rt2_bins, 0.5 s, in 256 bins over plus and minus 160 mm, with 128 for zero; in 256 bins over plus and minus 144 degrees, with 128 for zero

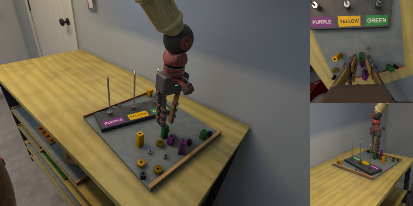R 585 -343 96, 0 0 -100, 87 -49 0, 29. Base. Camera 107 -547 496, 74 40 -54, 51 -85 8

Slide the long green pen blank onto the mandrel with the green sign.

0 129 128 99 128 128 128 228 128 128 128
